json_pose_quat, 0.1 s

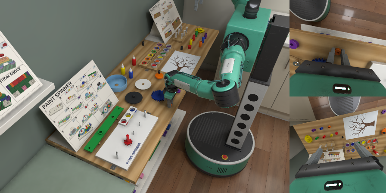R 408 -191 359, 0 0 -100, 0 100 0, 110. L 325 474 15, 0 -1 -100, -1 100 -1, 20. Base. Camera -9 1470 1050, 33 -65 -68, -89 -45 0
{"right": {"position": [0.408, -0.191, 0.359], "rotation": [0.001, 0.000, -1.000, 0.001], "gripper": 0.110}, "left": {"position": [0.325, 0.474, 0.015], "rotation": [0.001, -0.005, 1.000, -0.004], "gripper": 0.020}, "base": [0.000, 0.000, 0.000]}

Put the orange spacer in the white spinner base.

{"left": {"position": [0.325, 0.474, 0.016], "gripper": 0.000}}
